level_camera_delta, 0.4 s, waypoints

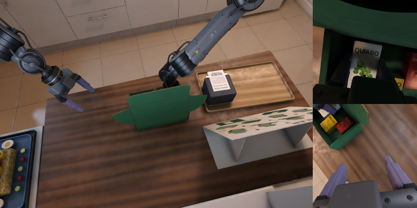R -316 592 361, 48 87 -16, -31 0 -95, 80. L 23 781 399, 6 95 -30, -98 0 -20, 53. Base. Camera 1594, -6 87 48, 100 7 0

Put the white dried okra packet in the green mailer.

R500500500 L498507500500500500515 B500500500
